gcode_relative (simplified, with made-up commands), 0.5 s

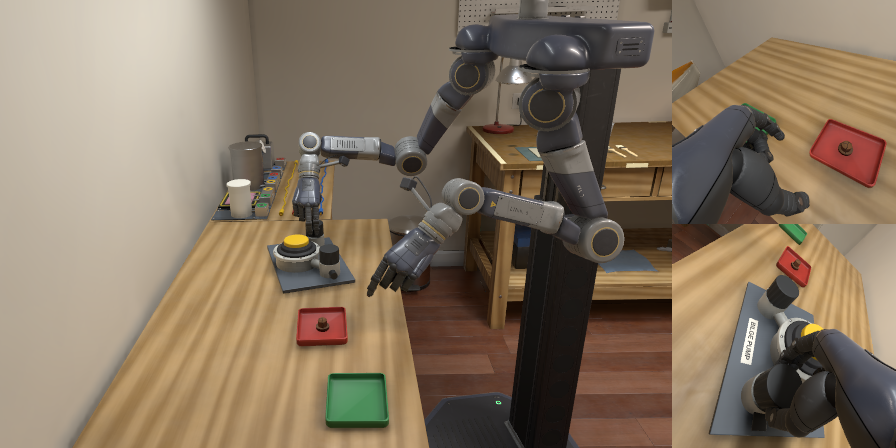R 521 -226 77, 0 0 -100, 20 98 0, 43, tips 13 16 124, 24 74 125, 7 74 125, -9 41 61, -21 40 56. L 420 251 143, 33 -33 -88, -70 -71 0, 47, tips 16 -4 124, 16 -89 126, 6 -43 74, -10 -40 65, -21 -39 59. Base. Camera 630 1219 692, -11 -92 -39, -99 13 -3

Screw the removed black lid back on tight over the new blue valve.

T1 G91 G1 X0.4 Y-0.2 Z0.1 A-0.2 B-0.3 C-62.2 S28.2
T1 M100 (ring) -0.1 0.8 -4.2
T1 M100 (little) -0.9 0.9 -2.8
